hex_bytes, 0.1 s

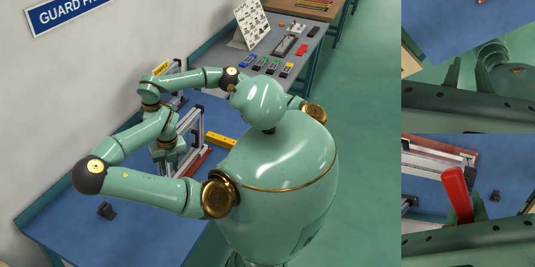R -184 841 970, -1 100 -1, -6 -1 -100, 17. L -111 832 770, 0 100 0, 92 0 38, 28. Base. Camera 1201, 0 66 75, 100 1 0

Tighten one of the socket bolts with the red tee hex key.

8017F58007FB7F589BFFF800800800800800800BFA800800800
